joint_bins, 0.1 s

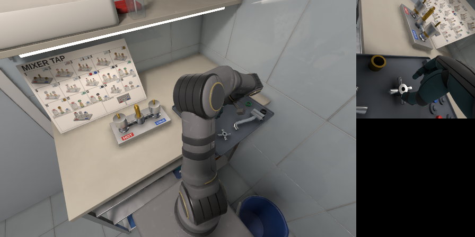R joints 15 28 -59 106 59 84 -132, 307 -271 54, 0 1 -100, 78 62 1, 21, tips 13 16 104, 13 63 105, 5 36 62. Torso joints 464. Base. Head -34 50. Camera 3 114 592, 53 -36 -76, -56 -83 0

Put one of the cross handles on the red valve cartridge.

129 128 128 128 128 128 127 68 128 128 128 128 128 128 128 128 128 128 128 128 128 128 128
